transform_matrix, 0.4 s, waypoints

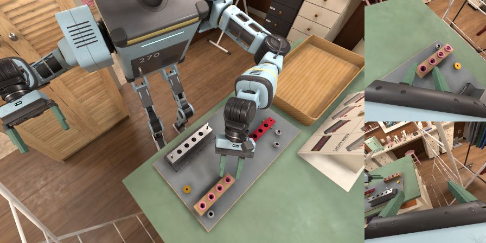R 363 -457 248, 87 12 -48, 9 -99 -8, 110. L 665 -12 97, 53 -40 -75, -59 -81 0, 40. Base. Camera 761 -202 702, -48 20 -85, 46 89 -5
right matrix: 0.491 0.089 0.867 0.363 -0.027 -0.993 0.117 -0.457 0.871 -0.081 -0.485 0.248; gripper: 0.110
left matrix: 0.602 -0.593 0.535 0.665 -0.441 -0.805 -0.396 -0.012 0.666 0.002 -0.746 0.097; gripper: 0.040
base: 0.000 0.000 0.000

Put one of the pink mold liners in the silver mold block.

right matrix: 0.490 0.089 0.867 0.363 -0.027 -0.993 0.117 -0.457 0.871 -0.081 -0.484 0.249
left matrix: 0.598 -0.588 0.545 0.674 -0.438 -0.809 -0.393 -0.017 0.672 -0.003 -0.741 0.066
